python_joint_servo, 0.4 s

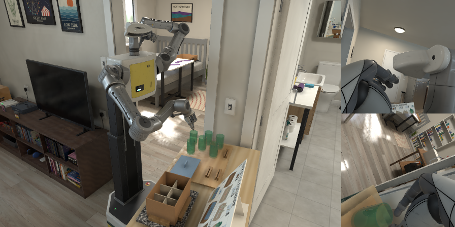R joints 56 25 -80 121 48 -53 -21, 418 149 153, 34 19 -92, -51 86 -1, 6, tips 16 35 134, 17 67 135, 7 47 80, -11 43 71. L joints 54 120 74 139 -43 71 -53, 52 93 679, 36 -80 -48, -88 -11 -47, 104, tips 9 10 133, 25 -112 135, 6 -113 135, -11 -113 131. Torso joints 922. Camera 1196 -1059 904, -57 71 -41, 78 63 0
right.servo_j([0.976, 0.434, -1.392, 2.115, 0.845, -0.923, -0.372])
right.gripper.move(0.006)
right.move_thumb(0.016, 0.035, 0.134)
right.move_index(0.017, 0.067, 0.135)
right.move_middle(0.007, 0.047, 0.080)
right.move_ring(-0.011, 0.043, 0.071)
left.servo_j([0.937, 2.094, 1.290, 2.420, -0.755, 1.245, -0.918])
left.gripper.move(0.104)
left.move_thumb(0.009, 0.010, 0.133)
left.move_index(0.025, -0.112, 0.135)
left.move_middle(0.006, -0.113, 0.135)
left.move_ring(-0.011, -0.113, 0.131)
torso.move(0.922)

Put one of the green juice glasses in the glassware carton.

right.servo_j([0.971, 0.316, -1.426, 2.049, 0.785, -0.948, -0.341])
left.servo_j([0.936, 2.099, 1.289, 2.421, -0.757, 1.239, -0.916])
